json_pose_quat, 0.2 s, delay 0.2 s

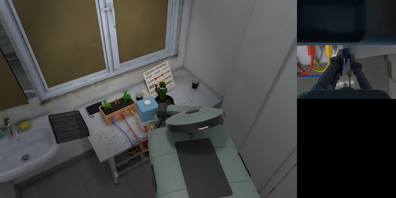R 628 46 58, 21 5 -98, 26 -97 0, 15. Base. Camera -438 283 1404, 71 -11 -70, -15 -99 0
{"arm": {"position": [0.628, 0.046, 0.058], "rotation": [0.013, -0.986, -0.128, -0.106], "gripper": 0.015}, "base": [0.000, 0.000, 0.000]}

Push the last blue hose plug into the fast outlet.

{"arm": {"position": [0.637, 0.048, 0.058], "rotation": [0.014, -0.986, -0.129, -0.108], "gripper": 0.000}}
